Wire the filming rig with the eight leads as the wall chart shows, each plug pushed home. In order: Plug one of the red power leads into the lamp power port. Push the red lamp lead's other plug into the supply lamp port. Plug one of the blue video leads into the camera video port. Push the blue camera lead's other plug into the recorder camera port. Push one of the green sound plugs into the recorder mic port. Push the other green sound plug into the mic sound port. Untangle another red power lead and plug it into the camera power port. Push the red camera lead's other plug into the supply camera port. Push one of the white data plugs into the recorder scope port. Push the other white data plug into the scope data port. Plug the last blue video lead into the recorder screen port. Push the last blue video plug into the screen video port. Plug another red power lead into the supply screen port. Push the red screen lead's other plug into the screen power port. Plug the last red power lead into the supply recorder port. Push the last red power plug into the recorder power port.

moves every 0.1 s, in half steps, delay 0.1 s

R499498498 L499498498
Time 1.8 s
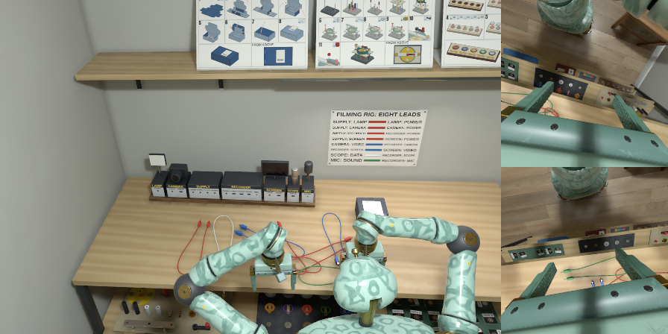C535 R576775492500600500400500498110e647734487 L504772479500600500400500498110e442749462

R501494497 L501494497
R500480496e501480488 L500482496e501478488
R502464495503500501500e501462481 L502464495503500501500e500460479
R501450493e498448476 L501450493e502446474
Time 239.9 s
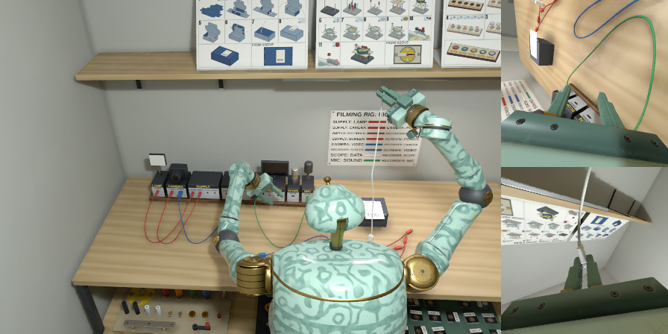C535 R591643561446480582422549460010e663713515 L512784604566575507425566501050e464781540

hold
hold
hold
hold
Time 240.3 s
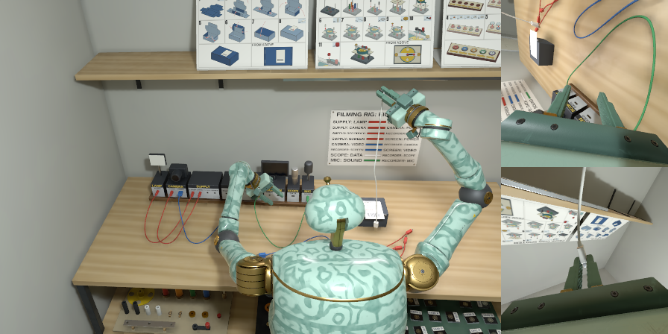C535 R591643561446480582422549460010e663713515 L512784604566575507425566501050e464781540

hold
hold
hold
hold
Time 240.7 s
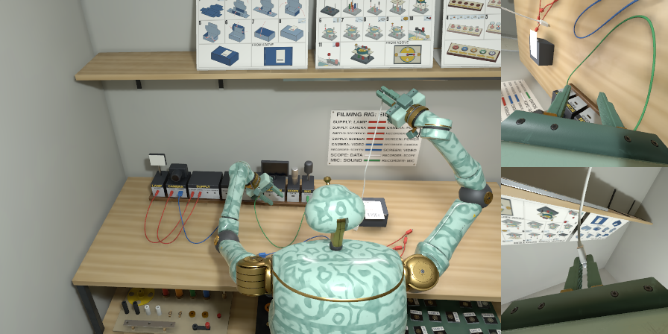C535 R591643561446480582422549460010e663713515 L512784604566575507425566501050e464781540

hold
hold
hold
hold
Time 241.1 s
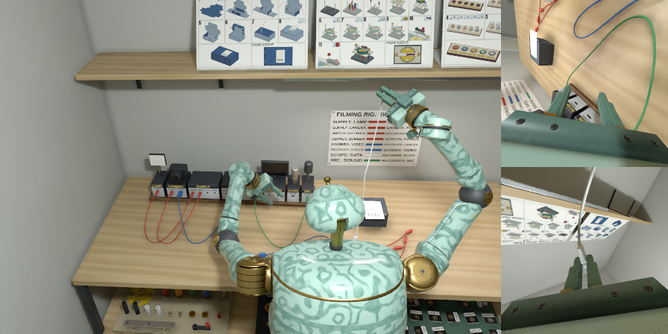C535 R591643561446480582422549460010e663713515 L512784604566575507425566501050e464781540

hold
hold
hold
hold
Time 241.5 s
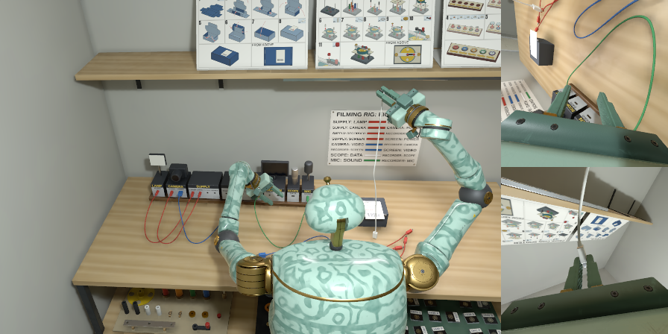C535 R591643561446480582422549460010e663713515 L512784604566575507425566501050e464781540

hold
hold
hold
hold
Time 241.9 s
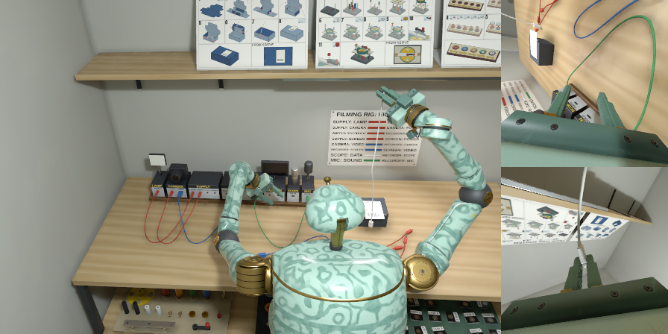C535 R591643561446480582422549460010e663713515 L512784604566575507425566501050e464781540

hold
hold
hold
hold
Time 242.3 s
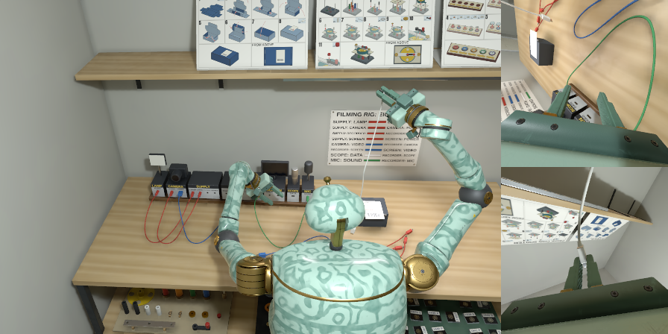C535 R591643561446480582422549460010e663713515 L512784604566575507425566501050e464781540

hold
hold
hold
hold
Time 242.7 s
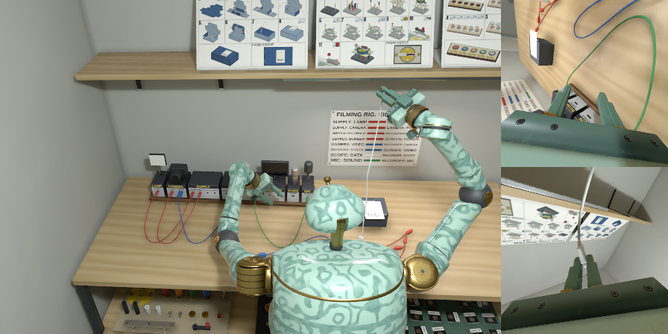C535 R591643561446480582422549460010e663713515 L512784604566575507425566501050e464781540

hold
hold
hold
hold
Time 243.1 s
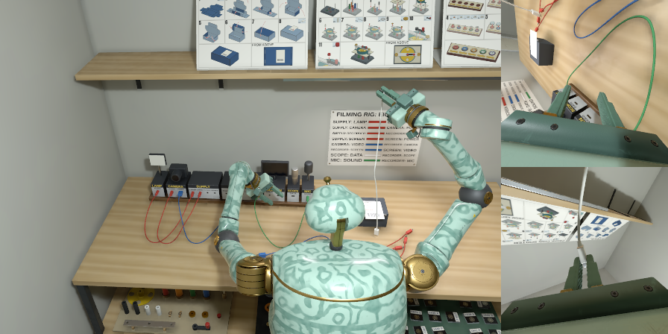C535 R591643561446480582422549460010e663713515 L512784604566575507425566501050e464781540

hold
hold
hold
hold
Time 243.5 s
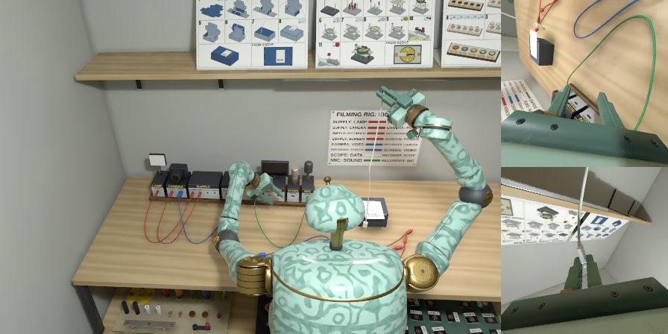C535 R591643561446480582422549460010e663713515 L512784604566575507425566501050e464781540

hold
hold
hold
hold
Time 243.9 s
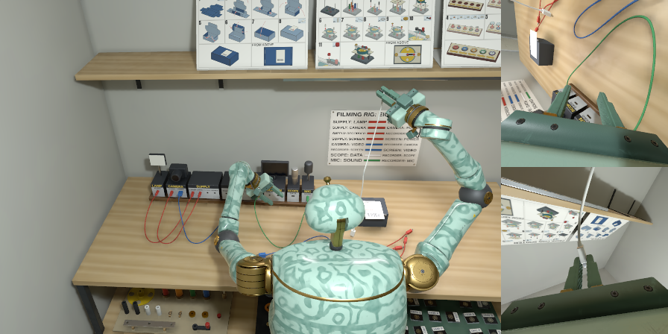C535 R591643561446480582422549460010e663713515 L512784604566575507425566501050e464781540

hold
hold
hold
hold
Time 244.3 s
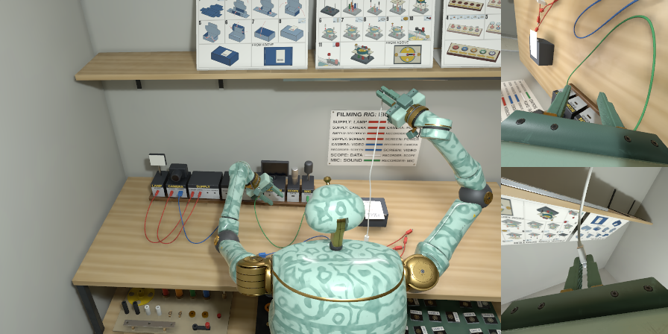C535 R591643561446480582422549460010e663713515 L512784604566575507425566501050e464781540

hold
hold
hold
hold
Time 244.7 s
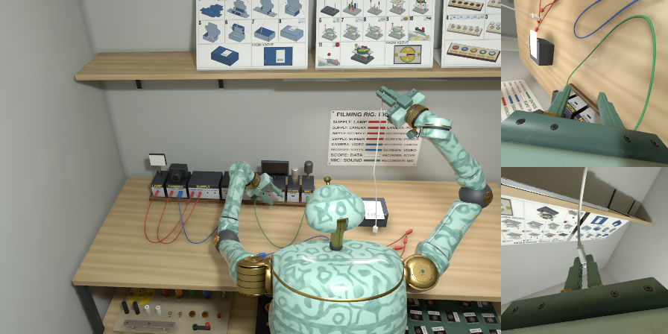C535 R591643561446480582422549460010e663713515 L512784604566575507425566501050e464781540

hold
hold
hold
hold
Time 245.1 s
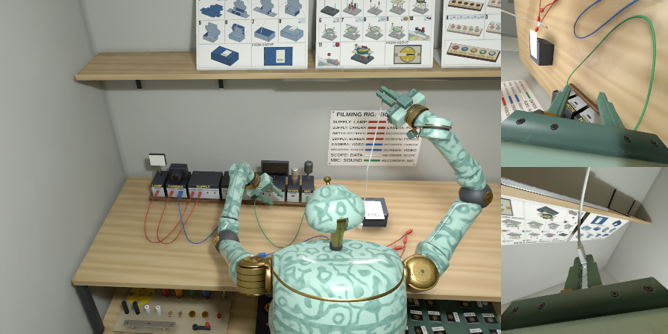C535 R591643561446480582422549460010e663713515 L512784604566575507425566501050e464781540

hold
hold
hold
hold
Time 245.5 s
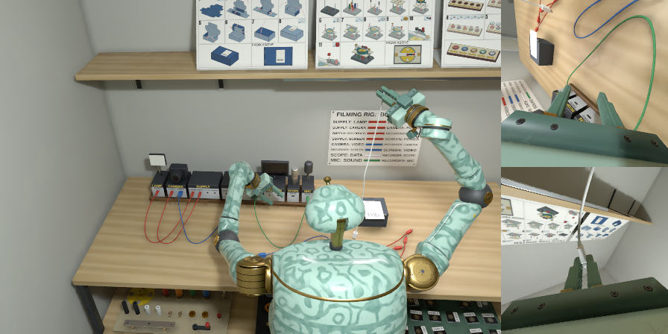C535 R591643561446480582422549460010e663713515 L512784604566575507425566501050e464781540

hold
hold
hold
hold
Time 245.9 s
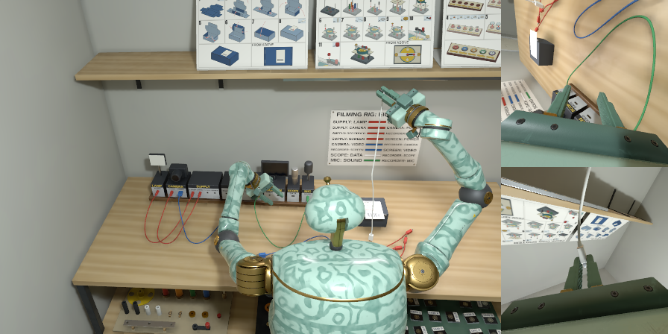C535 R591643561446480582422549460010e663713515 L512784604566575507425566501050e464781540

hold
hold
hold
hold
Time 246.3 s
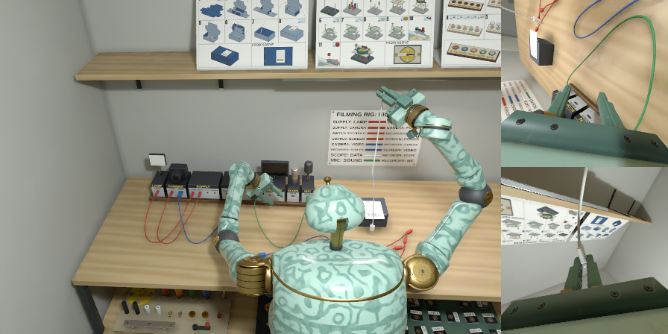C535 R591643561446480582422549460010e663713515 L512784604566575507425566501050e464781540

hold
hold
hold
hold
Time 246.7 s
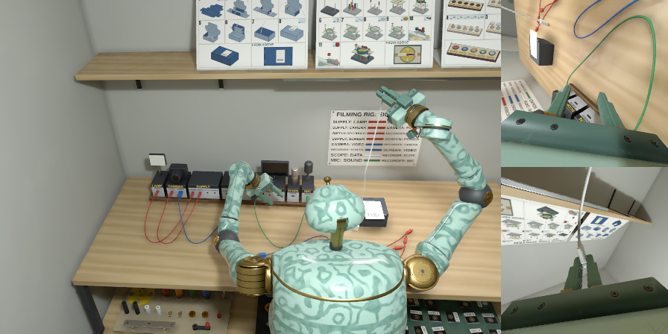C535 R591643561446480582422549460010e663713515 L512784604566575507425566501050e464781540

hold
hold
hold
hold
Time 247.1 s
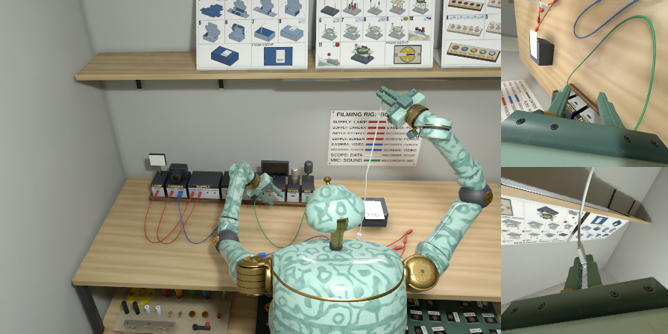C535 R591643561446480582422549460010e663713515 L512784604566575507425566501050e464781540

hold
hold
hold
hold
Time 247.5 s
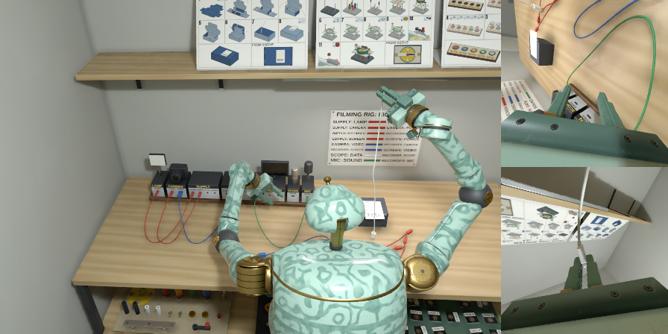C535 R591643561446480582422549460010e663713515 L512784604566575507425566501050e464781540

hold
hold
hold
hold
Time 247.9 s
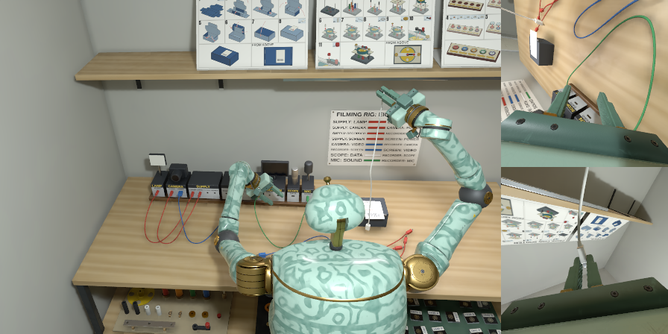C535 R591643561446480582422549460010e663713515 L512784604566575507425566501050e464781540

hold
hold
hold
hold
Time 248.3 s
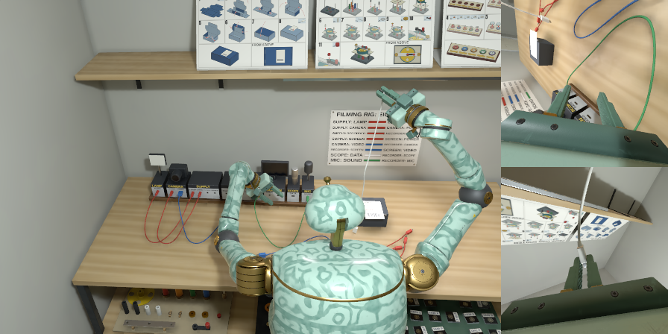C535 R591643561446480582422549460010e663713515 L512784604566575507425566501050e464781540

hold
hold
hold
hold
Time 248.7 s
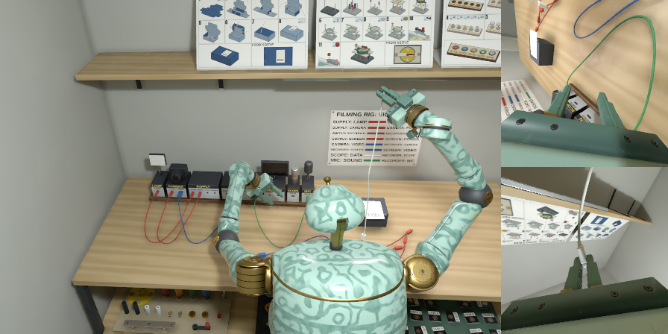C535 R591643561446480582422549460010e663713515 L512784604566575507425566501050e464781540

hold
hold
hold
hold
